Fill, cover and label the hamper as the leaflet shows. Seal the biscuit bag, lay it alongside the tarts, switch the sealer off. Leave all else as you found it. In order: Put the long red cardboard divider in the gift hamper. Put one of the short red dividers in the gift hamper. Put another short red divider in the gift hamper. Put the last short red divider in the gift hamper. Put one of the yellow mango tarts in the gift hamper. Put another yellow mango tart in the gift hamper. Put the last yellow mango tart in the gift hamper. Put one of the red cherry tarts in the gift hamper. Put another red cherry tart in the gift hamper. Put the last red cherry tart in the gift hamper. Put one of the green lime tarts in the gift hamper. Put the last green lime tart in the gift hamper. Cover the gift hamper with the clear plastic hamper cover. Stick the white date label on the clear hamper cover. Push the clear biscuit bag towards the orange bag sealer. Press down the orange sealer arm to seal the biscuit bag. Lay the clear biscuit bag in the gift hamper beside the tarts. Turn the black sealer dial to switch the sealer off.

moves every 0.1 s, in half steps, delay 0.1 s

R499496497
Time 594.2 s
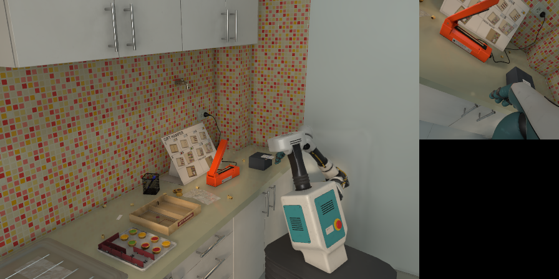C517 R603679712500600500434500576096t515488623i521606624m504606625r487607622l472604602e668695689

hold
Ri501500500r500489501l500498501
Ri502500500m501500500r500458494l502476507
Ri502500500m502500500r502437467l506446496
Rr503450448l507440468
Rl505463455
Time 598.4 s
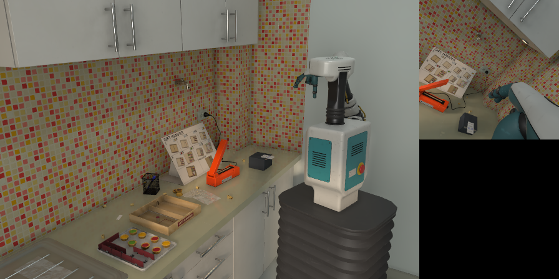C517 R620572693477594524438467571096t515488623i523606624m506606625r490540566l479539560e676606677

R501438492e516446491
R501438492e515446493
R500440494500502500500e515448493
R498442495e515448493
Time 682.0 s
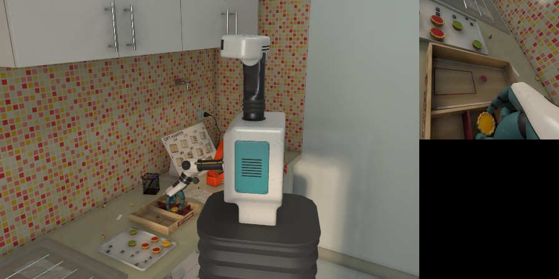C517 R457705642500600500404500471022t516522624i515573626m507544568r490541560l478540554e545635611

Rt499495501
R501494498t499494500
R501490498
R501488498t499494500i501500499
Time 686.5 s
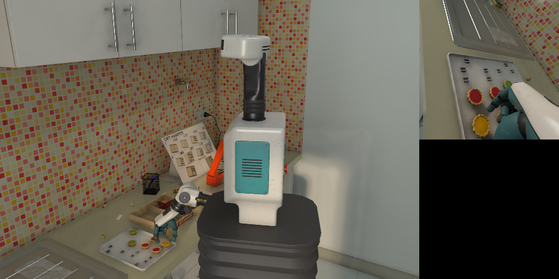C517 R453708575501600500402501479031t515515625i515577626m506543574r490540566l479539559e551663557

hold
Rt500502500
hold
hold
R501506498t500511500i500495500
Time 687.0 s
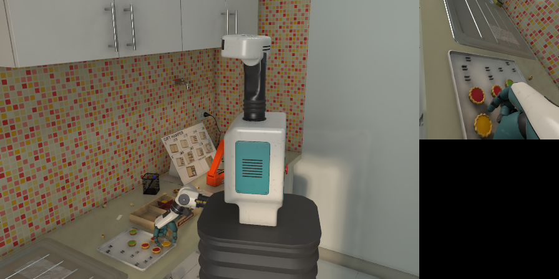C517 R453708575501600501402501480031t515515625i515577626m506543574r490540566l479539559e550663557

hold
Rt500506500i500494500
Rt500507499i500495500
Rt500504499i500495499
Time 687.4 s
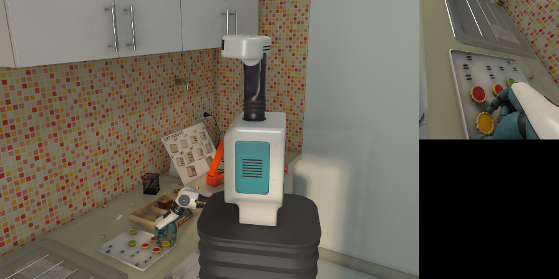C517 R453709575501600500402501479021t515522625i515571626m506543574r490540566l479539559e551663556

Rt501506499i501494499m500500497r500500498l500500498
Rr500500497
Rm500500497l500500497
Rt500505499m500500497r500500497
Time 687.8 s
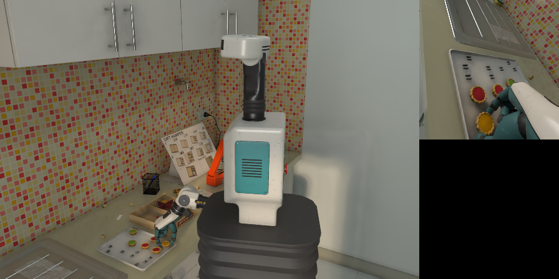C517 R453709575500600500402501479019t515523624i516570625m507543571r491540563l479539557e551663556

Ri500495499m500500497l500501498
hold
R498494499m500500498r499501498l500501499
R498476499
R501456503500504500500
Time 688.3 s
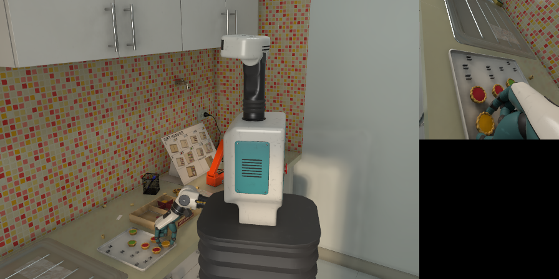C517 R453708575501600500402501479019t515523624i515570625m507543568r490540560l478540555e551663557

R507444522500516500500
R518446546500530500500
R526450572500544500500
R531454589500554500500
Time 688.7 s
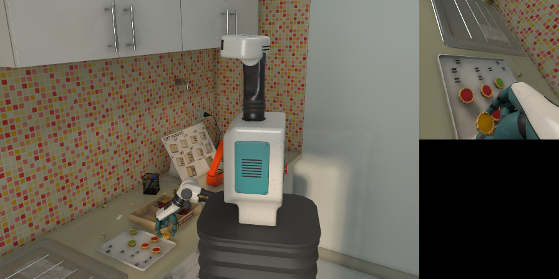C517 R456697584500600500400500498019t515523624i515570625m507543567r490541560l478541555e556660566

R532458596500558500500
R532462598500560500500
R531470595500558500500
R528478596500560500500
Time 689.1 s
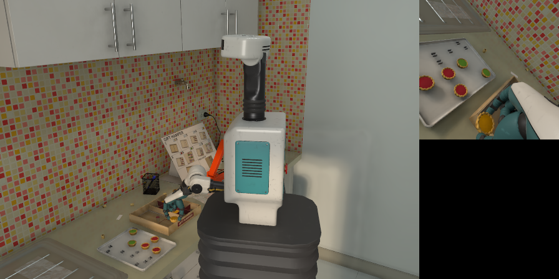C517 R462691601500600500405500533019t515523624i515570625m507543567r490541560l478541555e565649586

R528490596500560500500
R527498594500560500500
R527504592501560498500
R527508588503560499500
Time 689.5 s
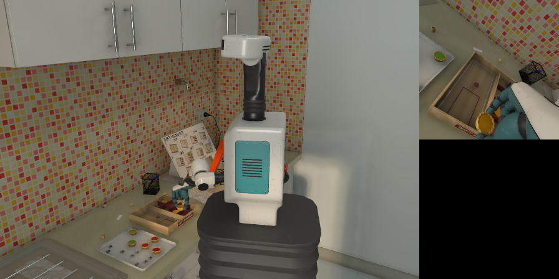C517 R468689621500600499426501567019t515523624i515570625m507543567r490541560l478541555e567638600

R526510585503560499500
R526512583500560500500
R524510576500556500500
R522510565501550498500
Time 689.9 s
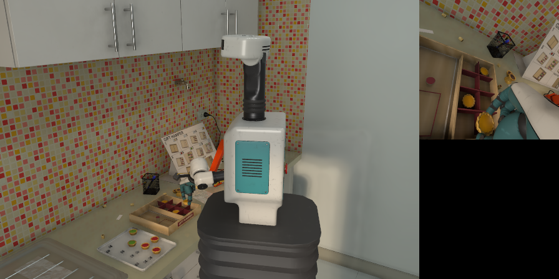C517 R474692638500600499459501591019t515523624i515570625m507543567r490541560l478541555e564636604

R514516539501534498500
R506522519503520499500
R501516504502508501500
hold
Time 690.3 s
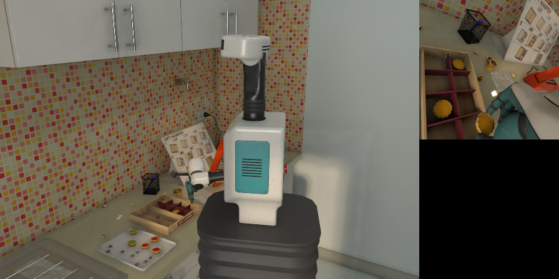C517 R477696646500600499480501598019t515523624i515570625m507543567r490541560l478541555e560640601

hold
hold
R501510498501500498500
R503520499
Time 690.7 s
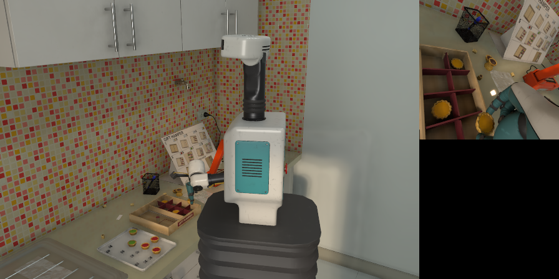C517 R477696646500600500480500598019t515523624i515570625m507543567r490541560l478541555e560641601

R501528498
R501528498
R499528497
R499524497
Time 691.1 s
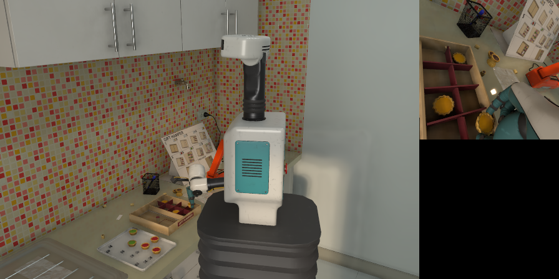C517 R477703646501600500480500598019t515523624i515570625m507543567r490541560l478541555e559645596

R499514497
hold
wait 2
Rt499502500i500497500
Rt501500500i500499500
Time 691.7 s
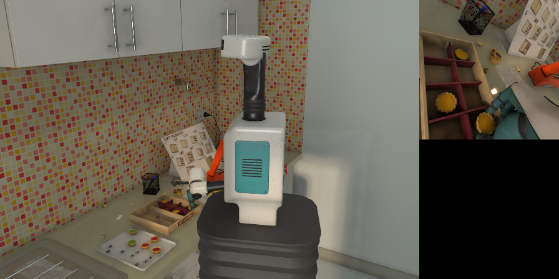C517 R477705646500600500480500598019t515523624i515570625m507543567r490541560l478541555e558646595

Rt500498500i500502500
Rt500497500i500504500
Rt500497500
hold
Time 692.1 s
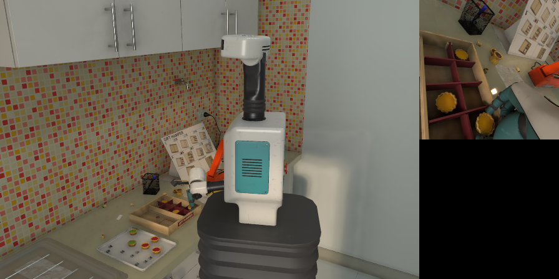C517 R477705646500600500480500598022t515521625i515572625m507543567r490541560l478541555e558646595

hold
Ri500503500
Rt500498500
hold
R500496500i500504500
R500494500
R498492499t499498500i499504500
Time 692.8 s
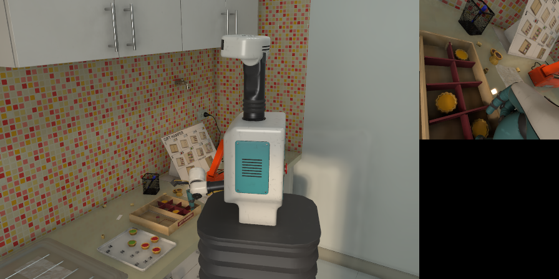C517 R477704646500600500480500598024t516520624i516573625m507543567r490541560l478541555e558646595

R499490497i499504500
R499490497
R501492498t500500499i499503500
Rt499500500
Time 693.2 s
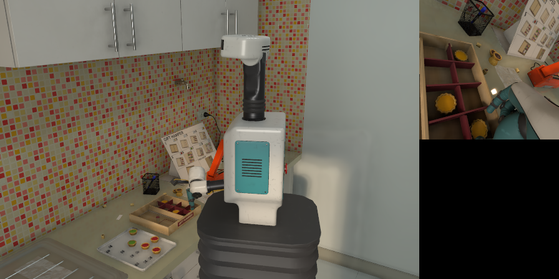C517 R477703646500600500480500598026t515519624i515575625m507543567r490541560l478541555e559645596

Rt500500501
Rt500503500i500498500m500500507r500500506l501499504
R500494500t500505500i500496500m500500505r500500502l500500502
R500476500t500502499i500498500m500500504r500500502l500500502
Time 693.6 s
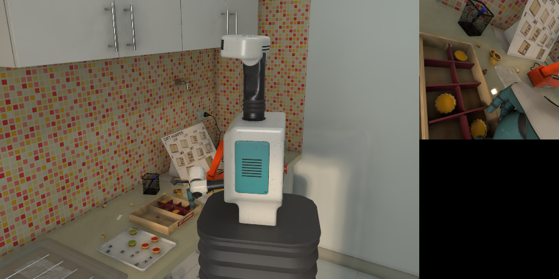C517 R477703646501600500480500598022t515521624i515573625m507543572r490540564l479540557e559645596

R496456494500498500500t500497500i500502500m500500502r500500502l500500501
R485450476500486500500t500494500i500505500r500500502l501499502
R474460453500470500500t500494500r500500502l501499502
R460468427500456500500
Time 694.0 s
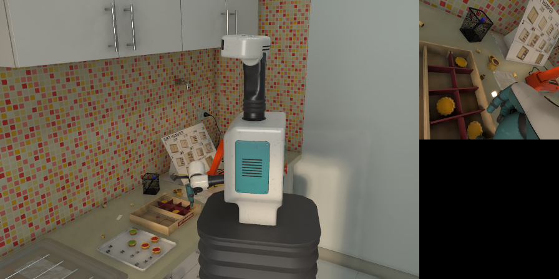C517 R475695642500600500471500596028t515517624i515577625m507543574r490540565l479539559e561641600

R450476411500448500500i500501500
R442480404500444500500
R440486403500442500500
R438492403500442500500
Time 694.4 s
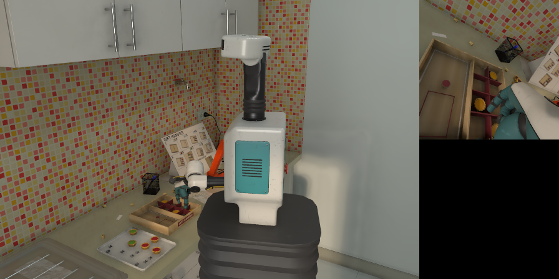C517 R464691624501600500438500578030t515516624i515577625m507543574r490540566l479539559e559649590

R438498403500442500500
R438502404500442500500
R438506403498442499500
R440508403498442499500
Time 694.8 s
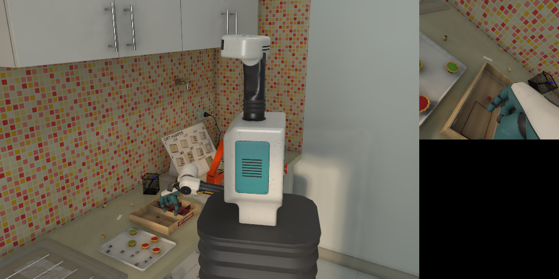C517 R452692605501600501412500548030t515516624i515577625m507543574r490540566l479539559e549659573

R442508406500442500500
R449506415500446500500
R458508426499454502500
R472516452499468502500
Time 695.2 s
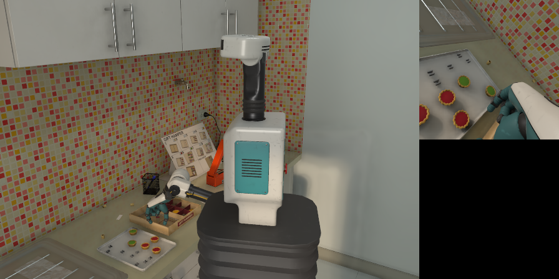C517 R442694587501600501401500513030t515516624i515577625m507543574r490540566l479539560e538663560

R487526476500484500500
R496520492
hold
hold
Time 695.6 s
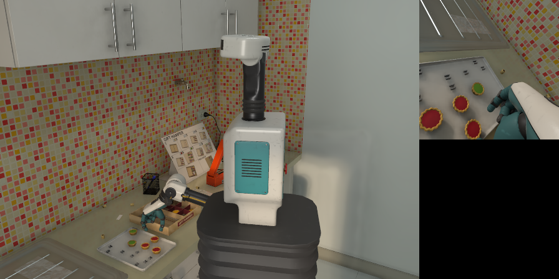C517 R440698585501600501400501506030t515516624i515577625m507543574r490540566l479539560e537664558

hold
R502512501497500501500
R502528501
R502538501
R501536498
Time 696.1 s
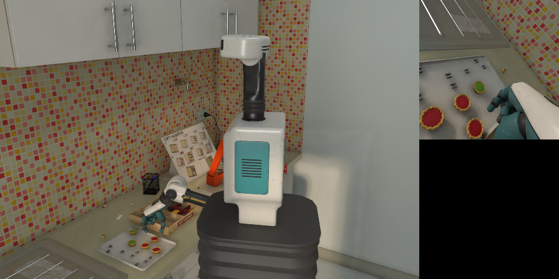C517 R440702585500600499400500506030t515516624i515577625m507543574r490540566l479539560e538664558

R501534498
R501530498
R501516498
R501506498
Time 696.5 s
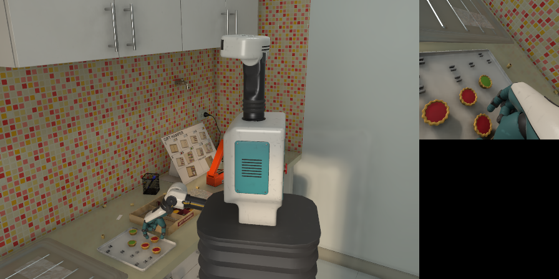C517 R441709585500600499400500506030t515516624i515577625m507543574r490540566l479539560e539664557

hold
hold
Rt500505500i500496500
hold
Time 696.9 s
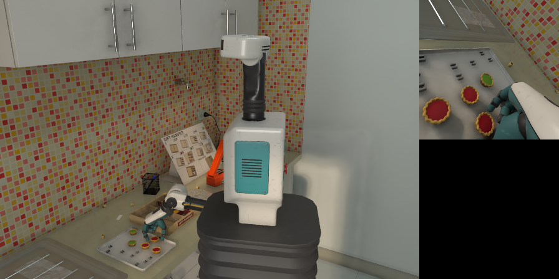C517 R441709585500600499400500506027t515518624i515575625m507543574r490540566l479539560e539664557

Rt500505500i500495500
Rt500504500i500496500
Ri500496500
Rt500503500i500496500
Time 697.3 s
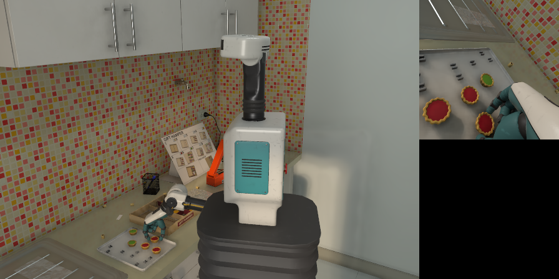C517 R441709585500600499400500506021t515522624i515572625m507543574r490540566l479539560e539664557

Rt500501500i500499500
Rt500504499i500496499m500500498r500500498l500500498
Rm500500497r500500497
Rt500505499i500495499m500500497l501500497
Rm500500497r500500497
R499494497m500500497l500501498
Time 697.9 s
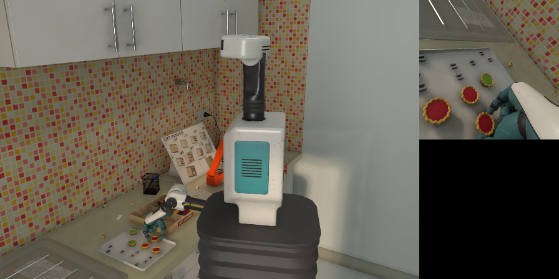C517 R441709585500600499400500506020t515522624i515570625m507543570r490540563l479539557e539664557

R499474497r500501498l500501498
R499454502500502500500m500501498r500501498
R494442523500516500500
R490444547500532500500
